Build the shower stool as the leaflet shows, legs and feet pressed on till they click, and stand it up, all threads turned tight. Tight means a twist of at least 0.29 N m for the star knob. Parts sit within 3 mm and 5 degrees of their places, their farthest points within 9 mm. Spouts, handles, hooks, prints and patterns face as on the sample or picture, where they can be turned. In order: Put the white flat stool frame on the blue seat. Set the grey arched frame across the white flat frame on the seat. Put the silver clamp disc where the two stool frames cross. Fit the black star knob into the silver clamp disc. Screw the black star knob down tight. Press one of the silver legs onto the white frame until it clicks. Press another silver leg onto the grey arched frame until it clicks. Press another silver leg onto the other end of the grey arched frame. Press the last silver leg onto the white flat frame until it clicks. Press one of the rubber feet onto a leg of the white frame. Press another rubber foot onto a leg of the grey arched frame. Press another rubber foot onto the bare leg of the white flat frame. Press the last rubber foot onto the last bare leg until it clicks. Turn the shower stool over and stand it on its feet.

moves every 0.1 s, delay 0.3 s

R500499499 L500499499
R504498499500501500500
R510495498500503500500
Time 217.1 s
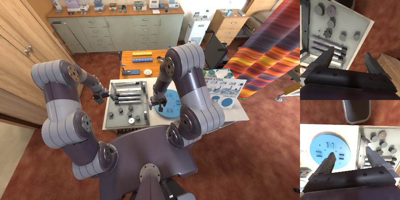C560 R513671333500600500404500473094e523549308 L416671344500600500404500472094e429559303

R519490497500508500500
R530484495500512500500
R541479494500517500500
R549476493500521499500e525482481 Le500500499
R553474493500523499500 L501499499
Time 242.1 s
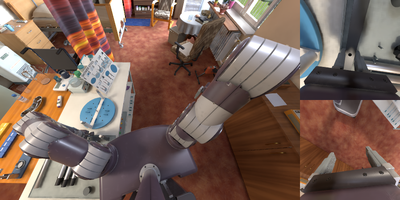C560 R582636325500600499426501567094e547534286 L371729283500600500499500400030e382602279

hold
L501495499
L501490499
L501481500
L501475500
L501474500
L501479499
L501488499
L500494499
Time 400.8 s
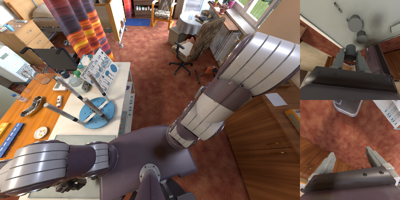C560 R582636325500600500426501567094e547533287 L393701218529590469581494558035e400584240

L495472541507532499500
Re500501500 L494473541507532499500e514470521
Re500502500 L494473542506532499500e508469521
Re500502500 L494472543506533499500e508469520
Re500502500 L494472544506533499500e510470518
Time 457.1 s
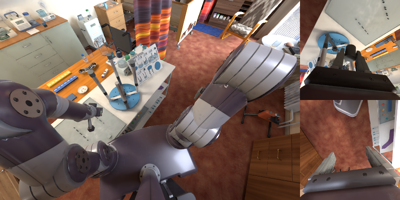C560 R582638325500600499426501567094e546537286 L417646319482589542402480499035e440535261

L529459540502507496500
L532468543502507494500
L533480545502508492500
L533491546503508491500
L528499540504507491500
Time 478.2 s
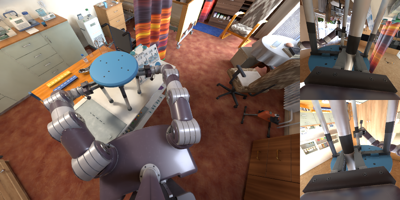C560 R468652400402500482518501402027e531616352 L406653374584501554446500584027e393608303

R499505498 L503504500
R499502498 L503501500
R499500498 L503500500
R499500498 L503499500
R500501499 L504499501
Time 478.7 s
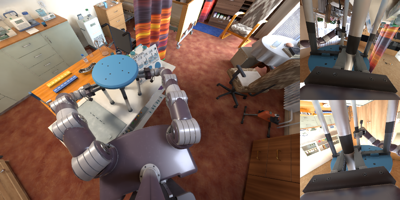C560 R467658400402500482518500402027e531623351 L406659375584501554446501584027e393614304

hold
R500501499
hold
hold
R500503499499501501533 L504500501501499501533
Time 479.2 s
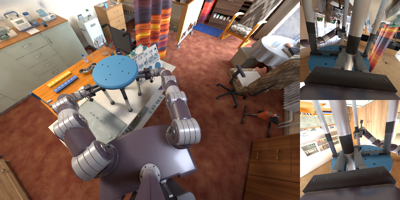C560 R467659402402501482518501402027e530625352 L406660376584500555445501584027e393616305

hold
R501502499 L503499501
hold
hold
L500497498500500500500
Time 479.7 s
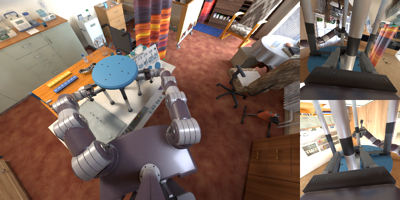C560 R466660401402500483517500402060e530626351 L406660376583500555445500583060e393616305

R501497498
R503497499
R509498500 L498498497
R518498501 L493497493
R525497501 L487497489
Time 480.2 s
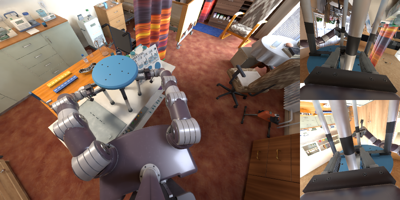C560 R467659402401500483517500401060e530625352 L406660376583500555445500583060e393615305

R531496502 L481497485
R528496502 L477498483
R520497501 L476498482
R511498499 L476498482
R505499498 L476498483
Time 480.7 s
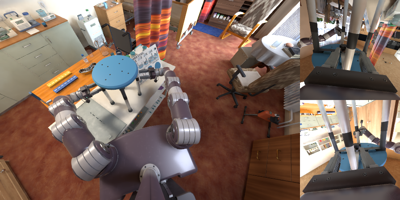C560 R480658404401500483517500401060e537629351 L398659370583500555445500583060e389617300

L481498485
L488499490
R501498498 L494498494
L499498497
hold
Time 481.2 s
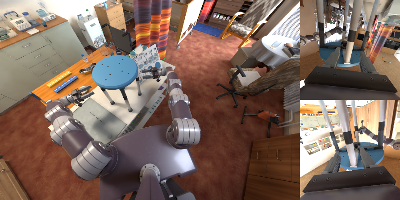C560 R483658404401500483517500401060e539631351 L387659363583500555445500583060e385621295

hold
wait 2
R501497497
hold
R501498497
hold
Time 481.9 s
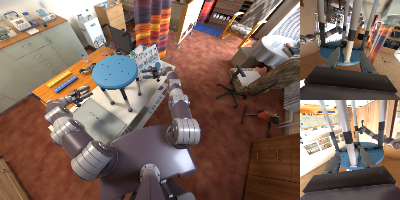C560 R483658404401500483517500401060e539631351 L386659362583500555445500583060e384623294

hold
hold
hold
hold
hold
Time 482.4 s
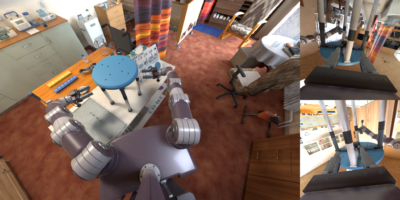C560 R483658404401500483517500401060e539630351 L386659362583500555445500583060e384623294

hold
hold
hold
hold
hold
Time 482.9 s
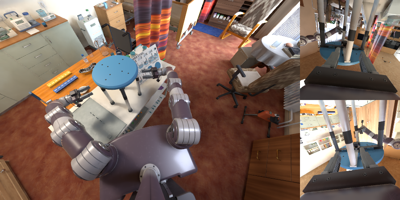C560 R483658404401500483517500401060e539630351 L386659362583500555445500583060e384623294

done
